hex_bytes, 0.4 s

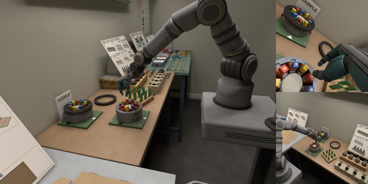R -85 334 792, -4 100 -3, -78 -1 62, 7, tips 13 26 105, 13 53 105, 6 38 53. Base. Camera 1274, -2 38 92, 100 5 0

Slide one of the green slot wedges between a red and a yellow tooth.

3218F27987F396987FD917F27E47FF7F381E8008017ED845800800800
